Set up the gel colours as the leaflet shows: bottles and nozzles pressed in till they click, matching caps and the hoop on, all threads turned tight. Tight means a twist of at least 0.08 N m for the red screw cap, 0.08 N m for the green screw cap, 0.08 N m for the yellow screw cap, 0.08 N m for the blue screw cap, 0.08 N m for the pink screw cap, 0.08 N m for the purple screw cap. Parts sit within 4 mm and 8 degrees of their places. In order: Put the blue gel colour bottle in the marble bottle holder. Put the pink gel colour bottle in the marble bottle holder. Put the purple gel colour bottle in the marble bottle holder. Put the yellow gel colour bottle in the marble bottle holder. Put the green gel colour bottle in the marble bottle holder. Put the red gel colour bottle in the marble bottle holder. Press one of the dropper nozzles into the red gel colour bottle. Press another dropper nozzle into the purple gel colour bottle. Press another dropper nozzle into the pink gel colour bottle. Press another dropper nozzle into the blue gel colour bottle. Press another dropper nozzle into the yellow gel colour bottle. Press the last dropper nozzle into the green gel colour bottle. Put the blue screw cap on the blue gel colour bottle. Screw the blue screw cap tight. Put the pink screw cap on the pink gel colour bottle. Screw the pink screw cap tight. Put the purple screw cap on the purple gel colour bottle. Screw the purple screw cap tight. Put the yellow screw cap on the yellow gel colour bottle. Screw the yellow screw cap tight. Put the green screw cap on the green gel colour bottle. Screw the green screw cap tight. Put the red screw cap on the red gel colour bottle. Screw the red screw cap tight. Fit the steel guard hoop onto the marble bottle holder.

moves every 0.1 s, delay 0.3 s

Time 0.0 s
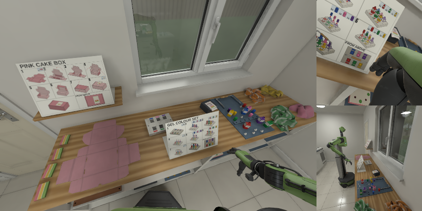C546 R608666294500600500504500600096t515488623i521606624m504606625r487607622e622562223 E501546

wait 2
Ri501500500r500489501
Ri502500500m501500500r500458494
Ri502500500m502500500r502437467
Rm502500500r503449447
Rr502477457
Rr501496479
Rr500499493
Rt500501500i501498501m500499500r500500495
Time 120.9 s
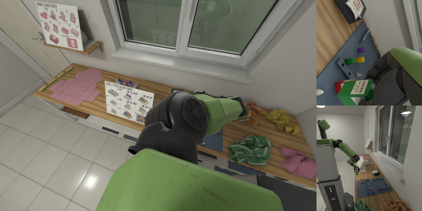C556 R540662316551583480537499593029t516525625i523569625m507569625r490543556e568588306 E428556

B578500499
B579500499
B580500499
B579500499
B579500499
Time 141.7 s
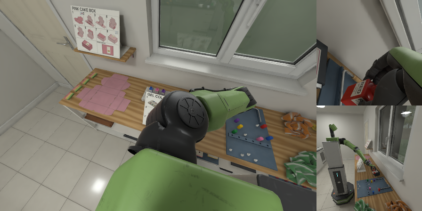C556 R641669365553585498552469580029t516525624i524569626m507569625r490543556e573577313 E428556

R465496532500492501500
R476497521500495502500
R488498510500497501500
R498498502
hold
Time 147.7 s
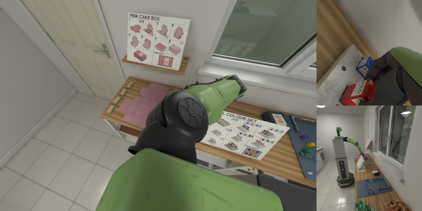C556 R590688372529595494527498596028t516526624i523569625m506569625r490543556e569575321 E428556

R500512500r500500499
R500512500
R500512500
R500511500
R500513500
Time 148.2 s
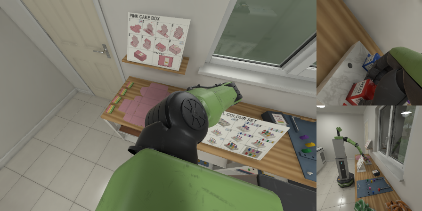C556 R591693373528596493526499596027t515526624i523569625m506568625r490543556e567583317 E428556

R501514500
R501514500
R502513499t504534487i499482495m499483494
R501509500t501512497i500494499m500494498
R501504500t500501500i500499500m500499500
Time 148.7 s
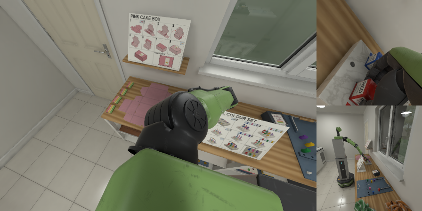C556 R592694374529595494527498596027t514526624i523568625m506569625r490543555e568586318 E428556

R501500500t500501500i499499500
R501496500t501504500i501500500m500500501r500498510
R499494499t501513498i500497499m500497499r500498509
R499494499t502522494i500492498m500492497r500499505
R499496500t502529490i498487497m499487495r500501497
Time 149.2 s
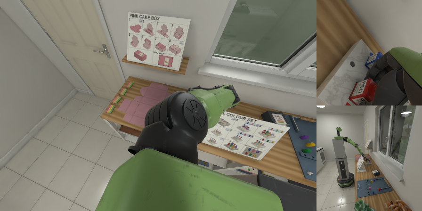C556 R590694372528596493526499596031t515524625i523570625m506570625r490542557e567583317 E428556

Rt501526491r500500497
Rt501524492i499488497m499488495r500500497
Rt501523493i499489497m500489496r500501497
Rt501517495i499492498m500492497r500500498
R500498500t500506499i499497500m500497500r500500501
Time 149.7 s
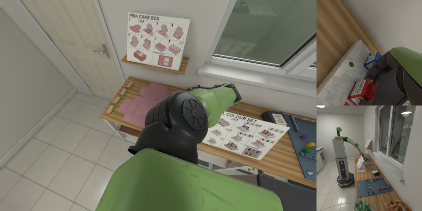C556 R590693372528596493526499596028t515526625i523570625m506570625r490541560e567582317 E428556

Rt500499500i500501500m500501500
R499499500t500499500i500502500m500502500
R499498500t500498500i500504500m500504500
R499492500t500497500i500505500m500505500
R500486500t500493499r500499503
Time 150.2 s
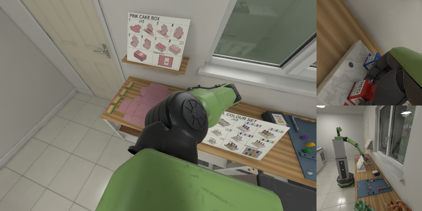C556 R591693373528596493526499596032t515524625i523571625m506571626r490541560e568582318 E428556

R500484499502501496500i500502500r500499504
R499484498504502492500t500497500r500499504
R498485498506503490500r500500503
R498486499507503489500
R498488498506503489500
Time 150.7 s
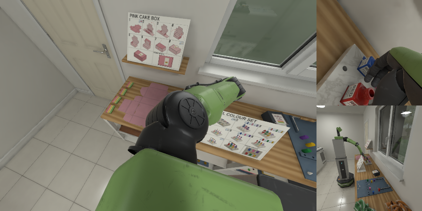C556 R590686373533594496528495596044t515517624i523576625m506576626r490540564e569575321 E428556

R499490498505502491500
R500494499503501495500
hold
hold
R500501500500500500500
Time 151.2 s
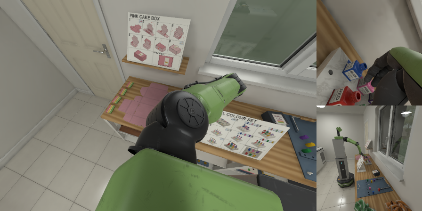C556 R590680373548588502530482594043t515518625i523576625m506576626r490540566e568574322 E428556

hold
hold
Rt500497500i500504501m500495498
Rt500488501i498514502m499482487
Rt500478500i495523500m499470468
Rt500475498i493524497m500475458
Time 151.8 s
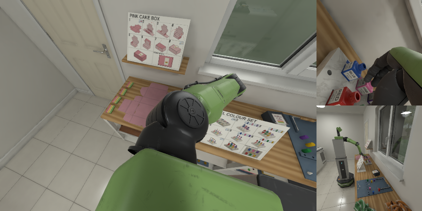C556 R590681373548588502530481594043t515517625i523576626m506576626r490540566e568574322 E428556

Rt500481497i494515496m501486467
Rt500490498m501497484
Rm501498493
Rm500500495
Ri500501500
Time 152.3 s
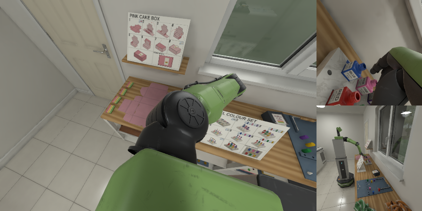C556 R590681373548588502530482594069t515490623i516604624m506543580r490540566e568574322 E428556

hold
hold
hold
hold
hold
hold
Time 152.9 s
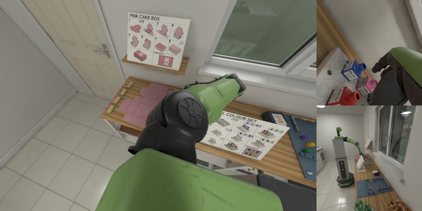C556 R590681373548588502530482594072t515488623i515606624m506543574r490540566e568574322 E428556

hold
R510496507501500499500t500506502i500488502
R522491516502501498500t500512502i500482502
R534486524503501499500t500511501i500484501
R540483527503501500500t500511500i500488500
R546482523503502501500t500509499i500489500
R548483515502503503500t500510500i500488500
R543487504500504504500t500511500i500488500
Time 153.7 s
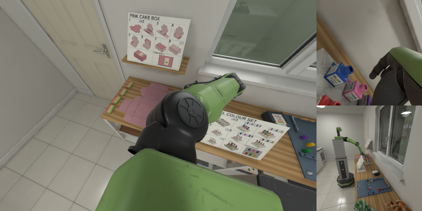C556 R603676381549587504531478593049t515500625i515587625m506543574r490540566e568573323 E428556

R532491497499503504500t500512500i500488500
R517496496t500510500i500495500
R506498499t500509500i500495500
Rt500509500
Rt501508498i501487497m500500499
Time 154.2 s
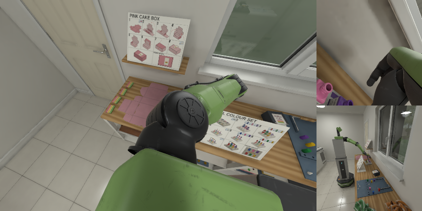C556 R622670383544590502537480591024t515517624i516570626m506543574r490540566e569574321 E428556

Rt500502500i499499500m500501500
Rt500507499i500494499
Rt499500501i499506501m500500501 B495500500
B487500500
B477500500
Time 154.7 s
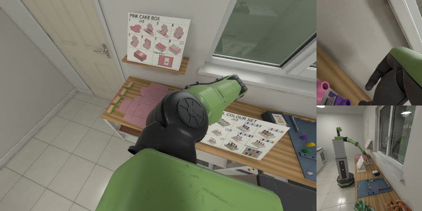C556 R622670383545589502536480591013t515526624i515564625m506544574r490540566e569574321 E428556

Rt500499500 B468500500
B459500501
B451500501
B444500502
B438500502
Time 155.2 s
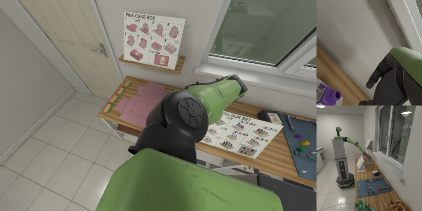C556 R622670383545589502536480591014t515526624i515567625m506543574r490540566e570574320 E428556

B434500502
B430500501
B428500502
B426500502
B428500502
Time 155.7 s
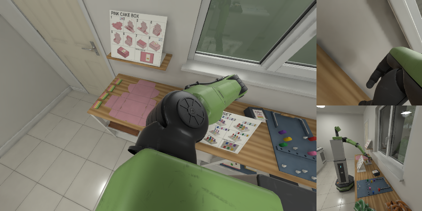C556 R622670383545589502536480591014t515526624i515567625m506543574r490540566e569574321 E428556

B428500501
B432500501
B436500501
B443500502
B449500502
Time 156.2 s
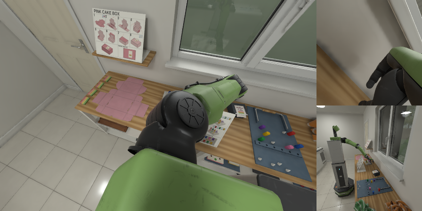C556 R622670383545590502536480591014t515526624i515567625m506543574r490540566e569574321 E428556

B456500501
B465500500
B474500500
B484500500
B493500500
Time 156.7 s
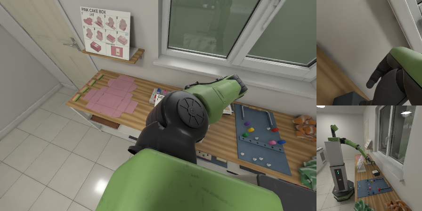C556 R622670384544590502536480591014t515526624i515567625m506543574r490540566e569574321 E428556

hold
hold
R510500490500503500500 B500500500
R523501479501506500500
R533504466501509499500
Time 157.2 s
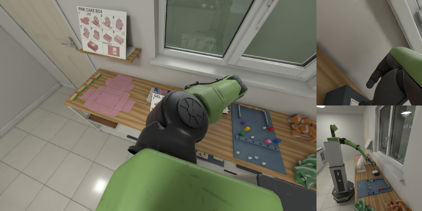C556 R622670383545589502536480591014t515526624i515567625m506543574r490540566e570574320 E428556

R535506457501511499500
R532510450501512499500
R528512447501512499500
R522515444500512498500
R517516442500512499500
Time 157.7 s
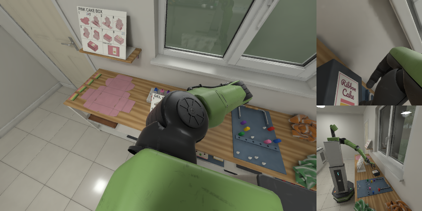C556 R636673366545589496550478584014t515526624i515567625m506543574r490540566e574577312 E428556

R512517441501512499500
R509516439501513498500
R505516439501513498500
R503516439500512498500
R500515438500512498500
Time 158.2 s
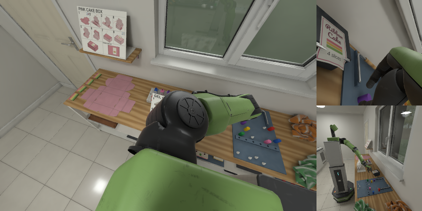C556 R644681336546588487567475570014t515526624i515567625m506543574r490540566e578581299 E428556

R499513438500512498500
R498510438500512498500
R497508440500512497500
R497505448500511497500
R498504457500509498500
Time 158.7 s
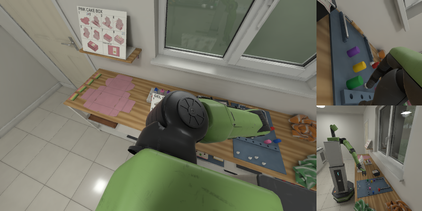C556 R644688304545587478580473554014t515526624i515567625m506543574r490540566e580585284 E428556

R499502468500506498500
R499501478500504499500
R500501488500502499500
hold
hold
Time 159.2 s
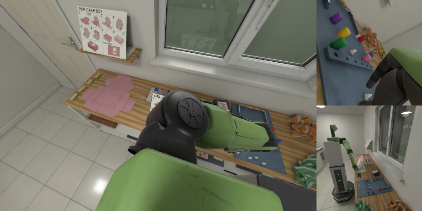C556 R642689284545585472585469542014t515526624i515567625m506543574r490540566e580586275 E428556

R500500499500500500500
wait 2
R500504500500500505500
R502509500501499510500
R503511500501499514500
R503512500501499516500
